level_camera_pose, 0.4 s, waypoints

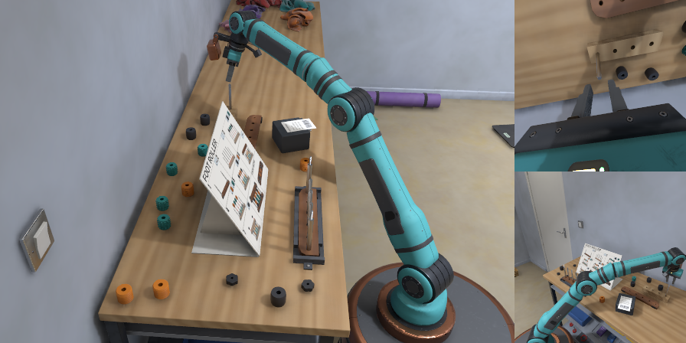R -109 795 1756, -26 97 2, -8 0 -100, 29. Base. Camera 1824, 0 58 81, 100 0 0
R473699689474597502492500400029 B500500500

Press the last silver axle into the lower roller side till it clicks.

R473710689
